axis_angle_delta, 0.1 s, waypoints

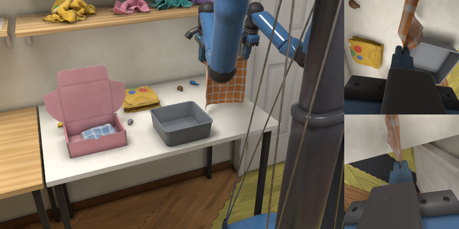R 500 -120 1040, 20 0 -98, 98 0 20, 2. L 500 109 1066, 21 0 -98, -98 0 -21, 2. Base. Camera -831 763 1584, 82 -31 -48, -37 -93 -3

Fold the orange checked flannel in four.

right position: 0.0 0.0 -0.1; rotation: -0.50 0.87 -0.05 0.7; gripper: 0.0
left position: 0.0 0.1 -0.1; rotation: 0.19 0.97 -0.14 0.8; gripper: 0.5
base: 0.0 0.0 0.0
